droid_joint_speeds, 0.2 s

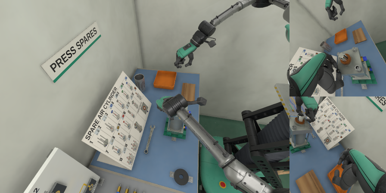R joints 113 69 -123 115 75 -40 28, 481 -227 230, -1 1 -100, 90 43 0, 8, tips 17 30 106, 18 64 108, 6 44 74, -10 40 66, -21 39 60. L joints 64 40 -70 90 85 -57 -26, 515 73 181, 1 0 -100, -39 92 0, 9, tips 19 -30 106, 18 -64 108, 6 -43 71, -9 -40 62, -21 -40 56. Torso joints 358. Base. Camera 475 453 729, 25 -63 -74, -96 -26 -10

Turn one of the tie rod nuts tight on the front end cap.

[0.00, 0.00, 0.00, 0.00, 0.00, 0.00, 0.00, 0.92, 0.000, 0.000, 0.000, 0.000, 0.000, 0.000, 0.000, 0.000, 0.000, 0.000, 0.000, 0.000, 0.000, 0.000, 0.000, 0.00, 0.00, 0.00, 0.00, 0.00, 0.00, 0.00, 0.91, 0.000, 0.000, 0.000, 0.000, 0.000, 0.000, 0.000, 0.001, 0.007, 0.000, 0.000, 0.009, -0.002, 0.000, 0.009, 0.000, 0.000, 0.000, 0.00]
